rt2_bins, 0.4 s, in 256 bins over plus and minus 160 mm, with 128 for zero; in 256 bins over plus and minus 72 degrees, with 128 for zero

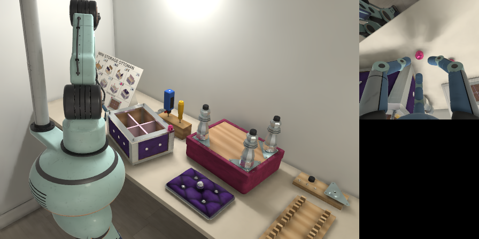R 267 341 70, 6 -11 -99, 83 55 -1, 42, tips 0 -29 146, 26 15 147, -25 14 147. Base. Camera -496 -825 903, 67 54 -51, 66 -75 6

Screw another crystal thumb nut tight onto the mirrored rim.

0 129 125 95 129 127 129 180 128 128 128 128 128 128 128 128 128 128 128 128
